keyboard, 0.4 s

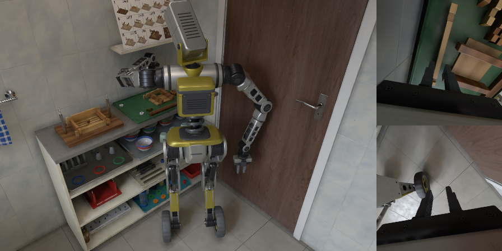R 346 1277 1398, 0 100 0, 99 0 11, 30. L -254 852 1795, 0 100 0, 74 0 -67, 22. Base. Camera 1743, 0 55 84, 100 0 0

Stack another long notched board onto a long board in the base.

L> f14 s1 e1
